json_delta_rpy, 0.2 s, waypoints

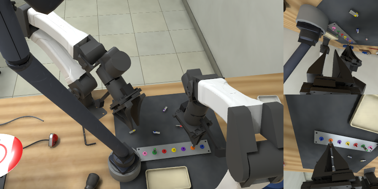R 205 -109 45, 2 9 -100, -98 19 0, 7. L 79 45 106, -2 -83 -56, 100 3 -9, 23. Camera -226 -295 780, 46 46 -76, 73 -69 2

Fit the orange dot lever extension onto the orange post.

{"right": {"position": {"x": 0.7, "y": 0.5, "z": -3.2}, "rotation": {"roll": 0.1, "pitch": -0.2, "yaw": 0.0}, "grip": 0.02}, "left": {"position": {"x": -0.1, "y": -0.2, "z": 0.3}, "rotation": {"roll": 0.1, "pitch": 0.0, "yaw": -0.1}}}
